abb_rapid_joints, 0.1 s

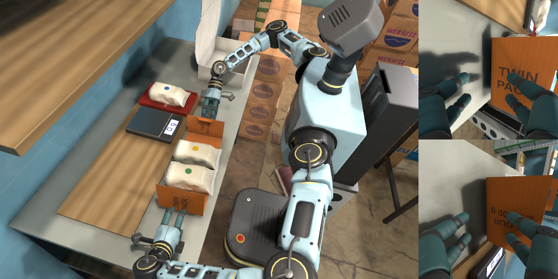R joints 83 62 -105 110 -44 41 102, 416 -80 876, -5 81 -58, -4 58 82, 54, tips 18 -35 131, 19 35 131, -19 35 131, -19 -35 131. L joints 63 91 -86 88 -31 75 -110, 386 372 874, 6 -82 -57, 3 -57 82, 54, tips 19 35 131, 19 -35 131, -19 -35 131, -19 35 131. Torso joints 645. Base. Camera 242 656 1636, 14 -63 -76, -96 -28 6
T_ROB_R: MoveAbsJ [82.8,61.5,-105.1,109.9,-43.5,41.3,101.7], vmax, fine, tool0;
T_ROB_R: g_MoveTo 53.9;
T_ROB_R: Set_thumb [18.3,-35.3,130.8];
T_ROB_R: Set_index [18.6,34.8,131.0];
T_ROB_R: Set_middle [-18.6,35.0,131.2];
T_ROB_R: Set_ring [-18.6,-35.2,131.1];
T_ROB_L: MoveAbsJ [62.6,90.6,-86.3,88.1,-31.2,75.4,-109.5], vmax, fine, tool0;
T_ROB_L: g_MoveTo 53.6;
T_ROB_L: Set_thumb [18.7,34.9,130.7];
T_ROB_L: Set_index [18.6,-34.9,130.8];
T_ROB_L: Set_middle [-18.6,-35.0,130.8];
T_ROB_L: Set_ring [-18.6,35.2,130.8];
Set_torso [645.3];
Set_base [0.0,0.0,0.0];

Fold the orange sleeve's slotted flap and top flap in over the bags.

T_ROB_R: MoveAbsJ [81.9,58.6,-105.7,109.6,-44.6,38.5,102.8], vmax, fine, tool0;
T_ROB_R: g_MoveTo 54.3;
T_ROB_R: Set_thumb [18.3,-35.5,130.9];
T_ROB_R: Set_index [18.6,35.1,131.1];
T_ROB_R: Set_middle [-18.6,35.7,131.3];
T_ROB_R: Set_ring [-18.6,-35.3,131.1];
T_ROB_L: MoveAbsJ [61.4,89.6,-86.7,93.8,-32.0,69.0,-107.3], vmax, fine, tool0;
T_ROB_L: g_MoveTo 54.1;
T_ROB_L: Set_thumb [18.7,35.1,130.7];
T_ROB_L: Set_index [18.6,-35.2,130.8];
T_ROB_L: Set_middle [-18.6,-35.3,130.8];
T_ROB_L: Set_ring [-18.6,35.4,130.8];
Set_base [0.2,0.0,0.0];
